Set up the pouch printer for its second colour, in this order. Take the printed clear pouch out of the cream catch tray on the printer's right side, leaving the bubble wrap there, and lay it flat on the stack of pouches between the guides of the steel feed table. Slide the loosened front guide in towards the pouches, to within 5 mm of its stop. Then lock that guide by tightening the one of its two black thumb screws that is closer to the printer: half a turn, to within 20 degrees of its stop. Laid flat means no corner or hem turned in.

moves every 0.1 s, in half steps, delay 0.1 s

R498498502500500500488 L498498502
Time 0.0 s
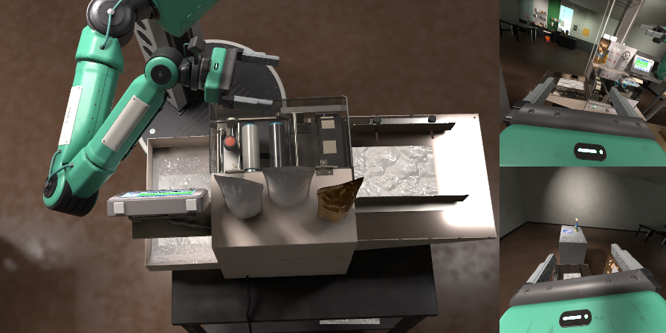C570 R507815405599507486489470405110e394867369 L575866508499507400401488500110e536909632

R490500501500500502500
R476504500503500506488
R454508500507498509500
R434512500509496515489 L496498500
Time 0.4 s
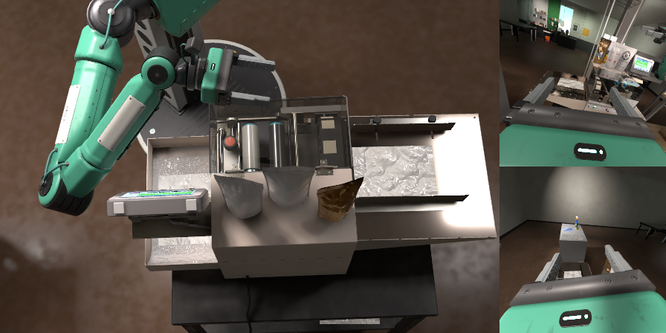C570 R504816405599510487490471405086e391867370 L576866508499507400401488500110e536909632

R411518498512496521500
R395524497514494527488
R394524499515494529500
R404520503514494525500
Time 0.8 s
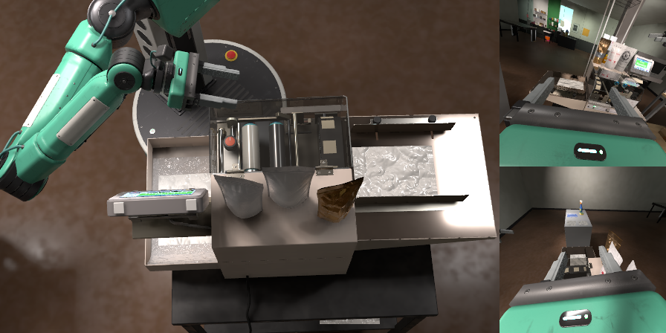C570 R485820405596527492497479402063e367860377 L575866508499507400401488500110e536909632

R412520502512496525488e354414617
R404522501514496527500e371420634
R392522500516494527496e396448634
R390530502516494527500e418480618
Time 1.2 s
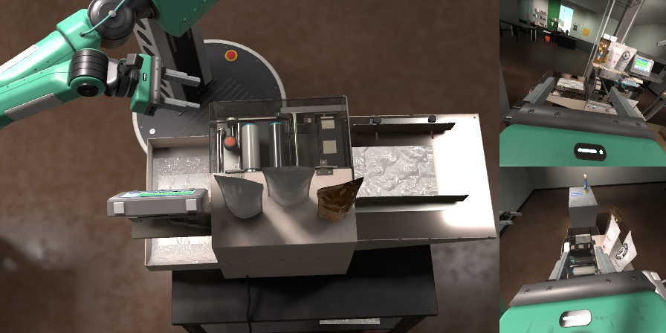C570 R465825405589545498503489401047e337844402 L575866508499507400401488500110e536909632

R396540501514494525497e441498600
R410558502510492521500e452510591
R424572503505492516497e460518586
R436588504503492512500
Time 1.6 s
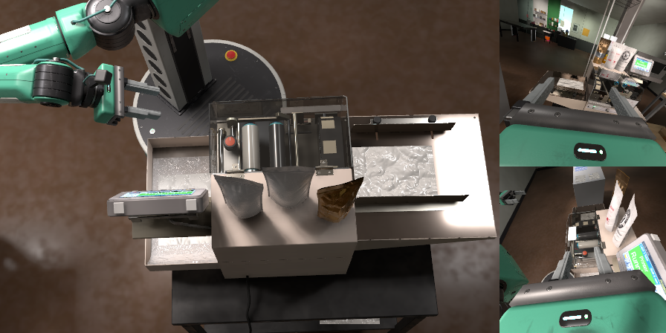C570 R445835404582557507509499400041e322842425 L575866508499507400401488500110e536909632

R444598503501492508497
R450602502501492506500
R450602502501492506496
R450600502499492506500
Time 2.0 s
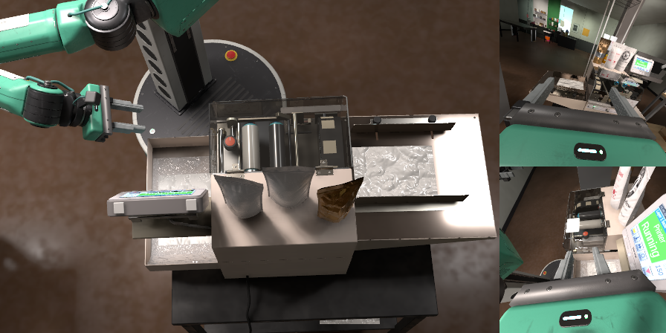C570 R433856405579561512515500401034e315847443 L575865508499507400401488500110e536909632

R450600500499492506497
R450600502499492506500e493518551
R450602502499492506500e496518543
R456602500499494508500
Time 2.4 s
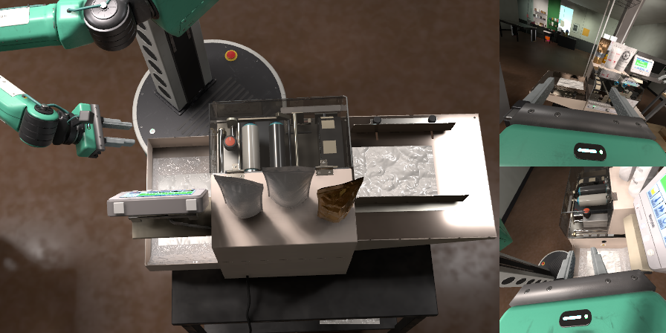C570 R423877405576563516520500402031e313851456 L575866508499507400401488500110e536909632

R464600497499496510500
R477600494497500516500
R491600491496506524500e505474467
R505600490497510530500e507464443
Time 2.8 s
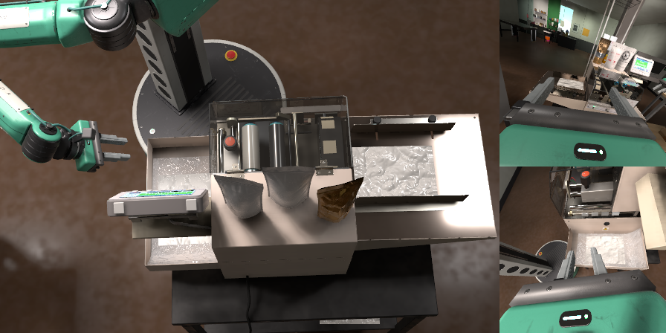C570 R417899403570570516522500402031e313851460 L575865508499507400401489500110e536909632

R515600487495514533500e515456418
R521598484493516535500e525458395
R523594484493516535500e535474380
R521586486495514533500
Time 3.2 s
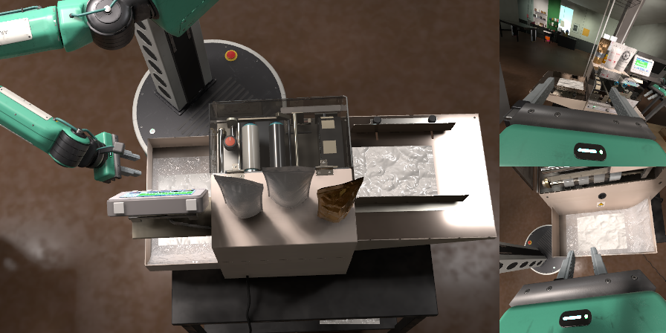C570 R420921401552585507511502401031e316843443 L575865508499507400401488500110e536909632

R517572488494512527500
R511552491496510520500
R505534493497506512500
R500516498497504506500
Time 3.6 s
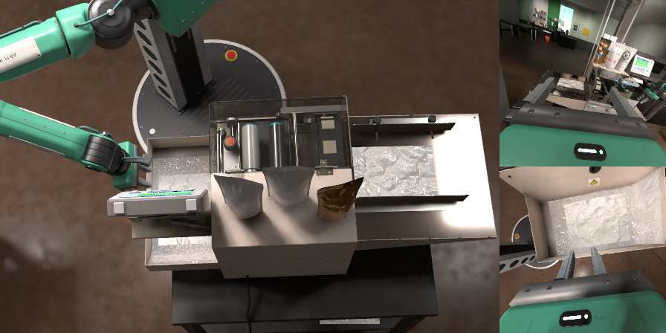C570 R424936398536593502503501400031e324843422 L575866508499507400401488500110e536909632

hold
hold
hold
R500498500
hold
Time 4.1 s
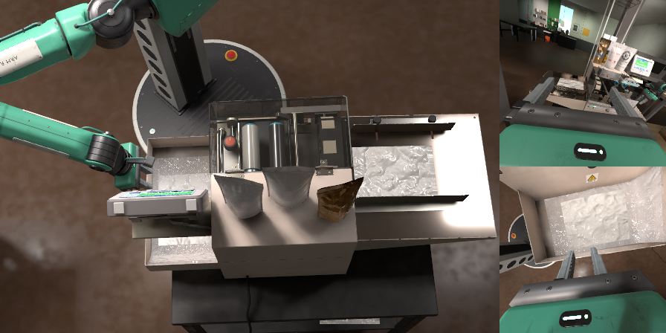C570 R424937398535594500502499400031e325844419 L575866508499507400401488500110e536909632

R500504500
R502512498500500502500
R505526491
R511542485500498504500
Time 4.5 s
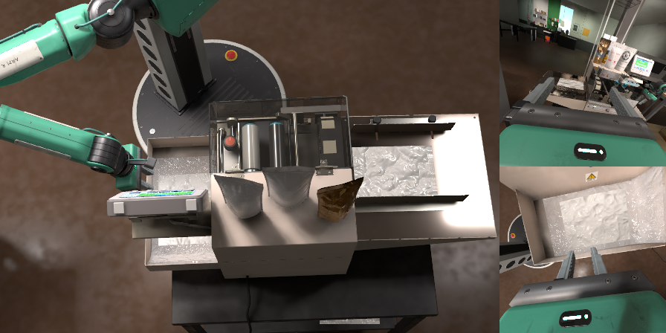C570 R424939397534594500502500400031e326844418 L575865508499507400401488500110e536909632

R512556479500498504500
R514562477501500506500
R512562475
R510556477
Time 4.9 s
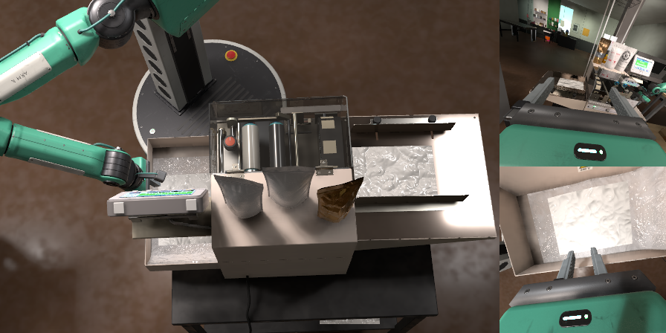C570 R427951392530595501503500400031e332848407 L575866508499507400401488500110e536909632

R506548477498500502500
R504540482
R503528484
R501518488500500500500
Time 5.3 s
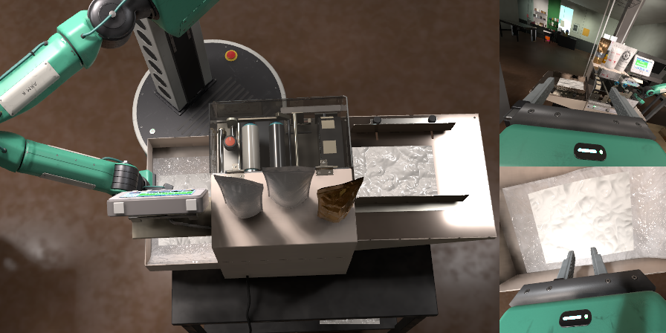C570 R429961387529596501503500400031e339853398 L575866508499507400401488500110e536909632

R499510494
hold
R500500502
hold
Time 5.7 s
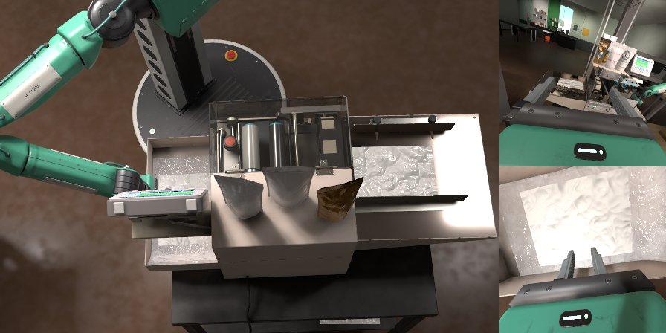C570 R429963386529596501503500400031e341854397 L575866508499507400401488500110e536909632

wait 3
R498496502
hold
R498498502
hold
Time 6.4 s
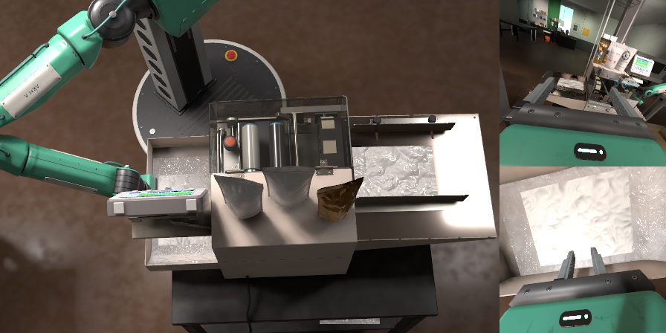C570 R429963386529596501503500400031e341854397 L575866508499507400401488500110e536909632

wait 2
R498502502
R498504502
hold
R500502502
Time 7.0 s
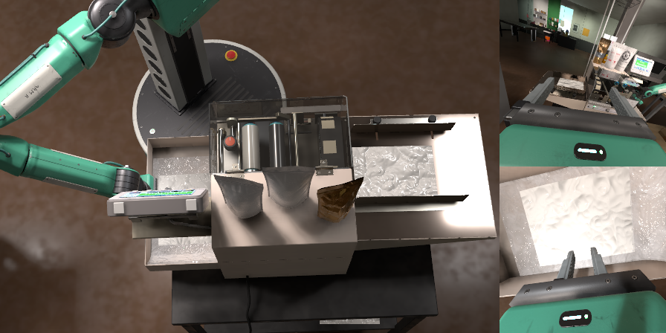C570 R429964386529596501503500400031e341854397 L575866508499507400401488500110e536909632

R500504502
hold
R498502500
R498502500500500500490
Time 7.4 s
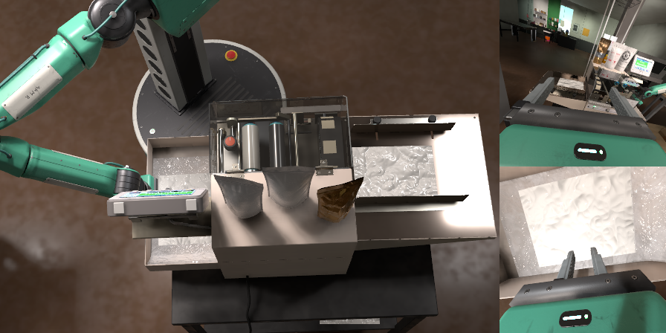C570 R429965386529596501503500400031e341854396 L575866508499507400401488500110e536909632

R498504502500500500490
R498504502500500500490
R498504502500500500490
R498504500500500500492
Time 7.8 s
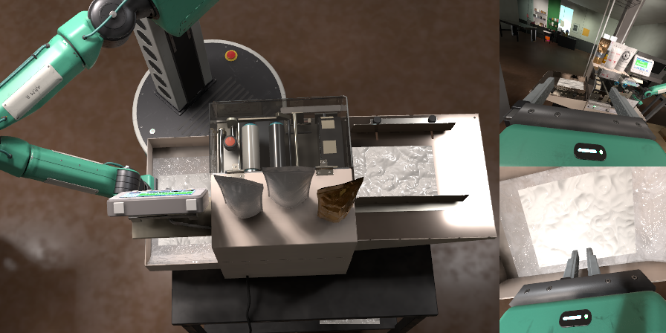C570 R429965386529596501503500400012e342854396 L575866508499507400401488500110e536909632

R500506500500500500494
hold
R498506500500500500495
hold
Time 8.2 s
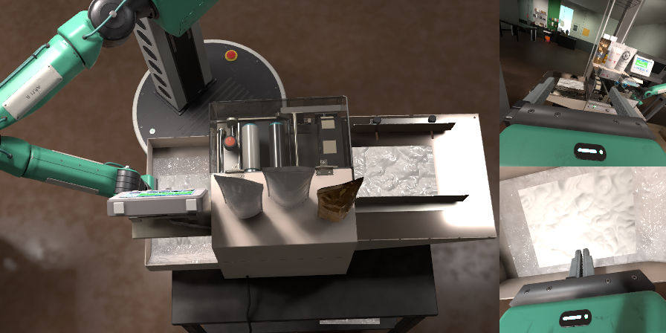C570 R429965386529596501503500400000e342854396 L575866508499507400401488500110e536909632

hold
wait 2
R498500498
R498496498500500500535
hold
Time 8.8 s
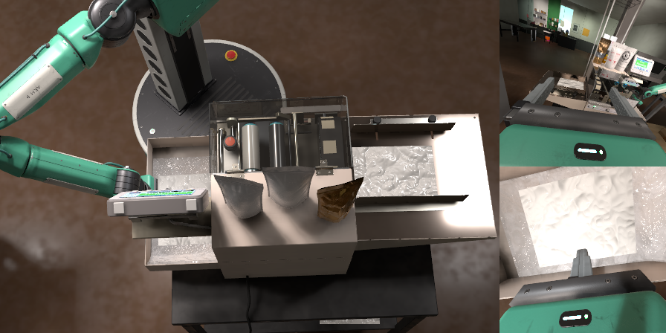C570 R429965386529596501503500400000e342854396 L575866508499507400401488500110e536909632

hold
hold
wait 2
R500500500
R500504500
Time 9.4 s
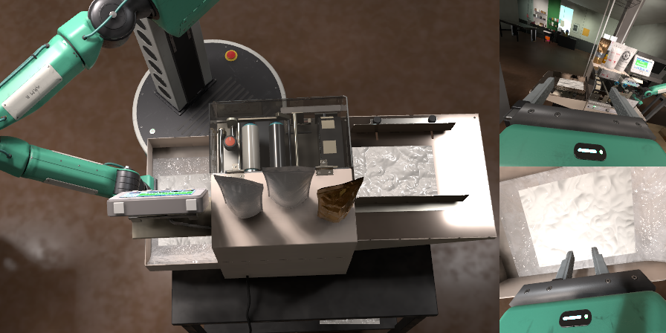C570 R429965386529596501503500400035e341854396 L575865508499507400401488500110e536909632

R498506500
R498506502
hold
hold
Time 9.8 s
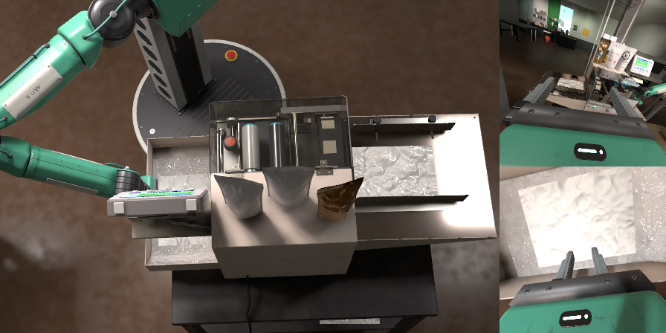C570 R429965386530596501503500400035e342854396 L575866508499507400401488500110e536909632

R498508500
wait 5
R498508502500500500490
R498508502500500500490
R498508502500500500490
hold
hold
R498508500500500500490
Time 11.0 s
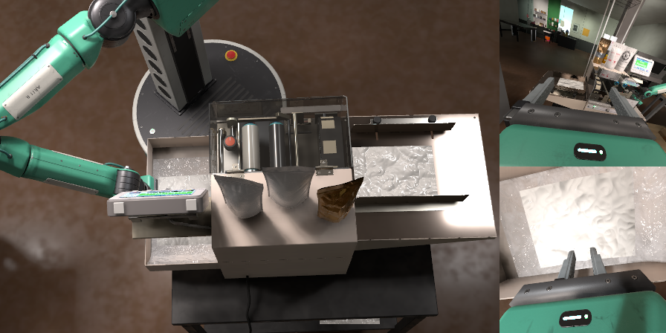C570 R429965386530595501503500400026e342854396 L575866508499507400401488500110e536909632

R498508500500500500490
R498506500500500502492
R498508500500500502492
R498508500500500500500
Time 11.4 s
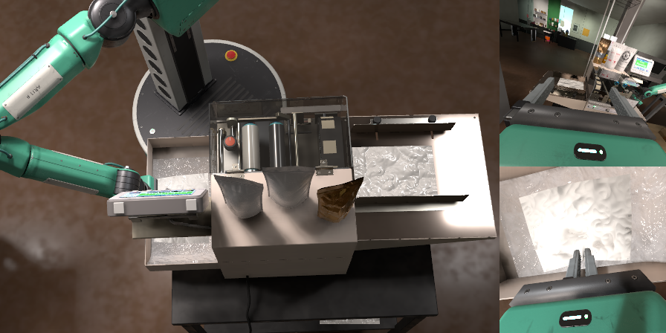C570 R429965386529596501503500400009e342854396 L575866508499507400401488500110e536909632

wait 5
R498510500
hold
R498508500
hold
hold
hold
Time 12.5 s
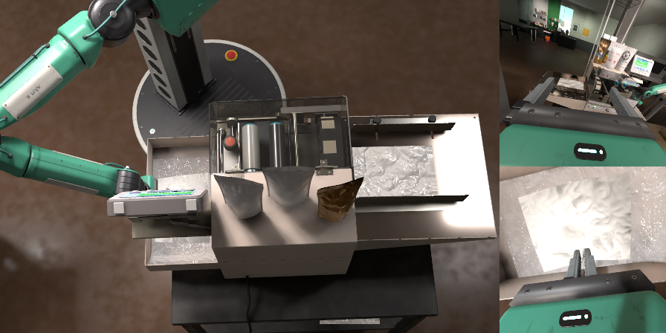C570 R429965386529596501503500400008e342854396 L575866508499507400401488500110e536909632

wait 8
R498508500500500500495
hold
hold
hold
hold
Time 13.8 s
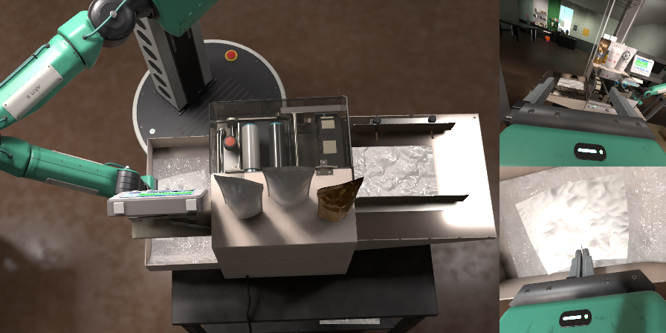C570 R429965386530596501503500400002e342854396 L575866508499507400401488500110e536909632

R497498506
R495486512
R496464520
R495442529500498498500
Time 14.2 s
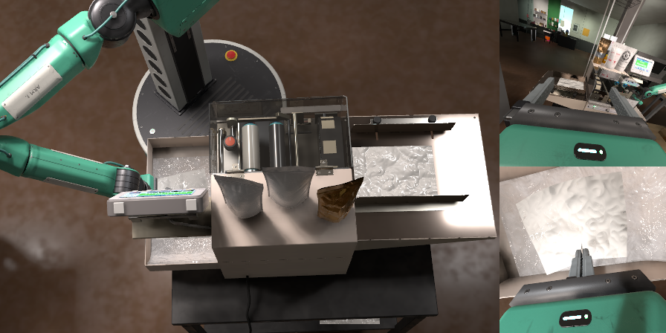C570 R429964387529596501503500400002e341854397 L575866508499507400401488500110e536909632

R491426535501494492500
R485420537505488486500
R481416538506482477500e445458583
R479416538506476473500e444458593
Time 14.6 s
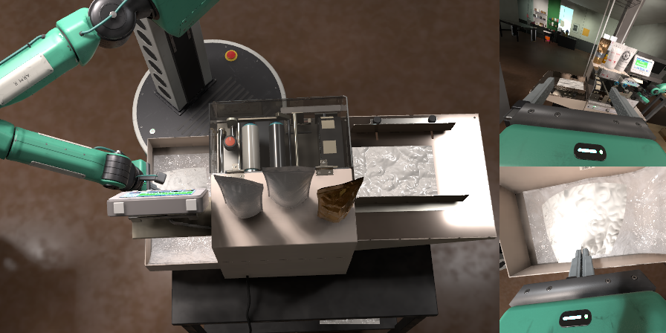C570 R427950394534594503507501400002e332847407 L575865508499507400401488500110e536909632

R477414538507474471500e450462597
R477414538507474469500e455478602
R477416536507476471500e459496602
R479422534508478473500e464506594
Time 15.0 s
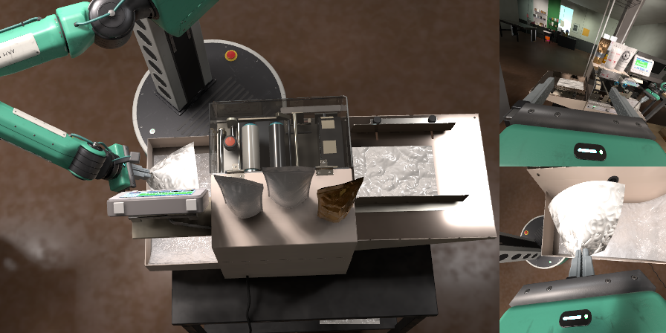C570 R422932401551585515525502403002e321839428 L575865508499507400401488500110e536909632

R484438528506482477500e478510568
R489460517505488486500e486510543
R495482509503494494500
hold
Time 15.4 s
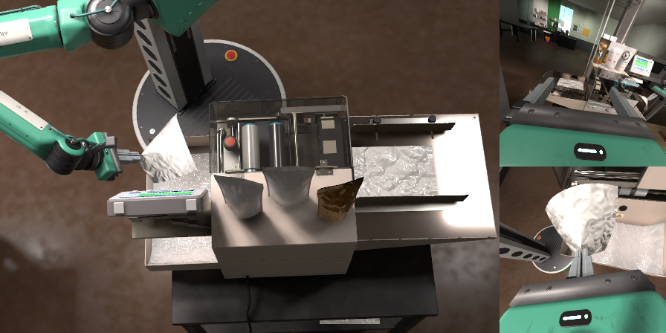C570 R419918407561575525537500407002e316841443 L575865508499507400401488500110e536909632

hold
R498500500
hold
hold
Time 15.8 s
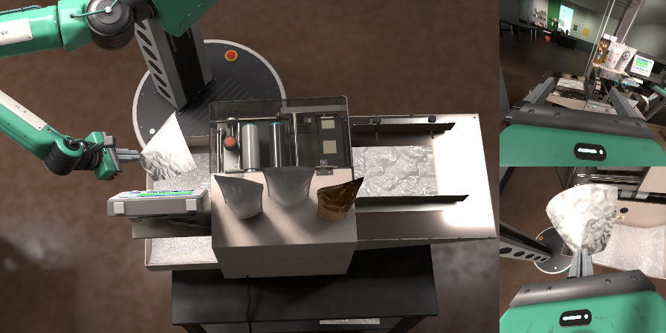C570 R418918407562574526538500408002e316841444 L575865508499507400401488500110e536909632

R500500500
hold
hold
R498500500
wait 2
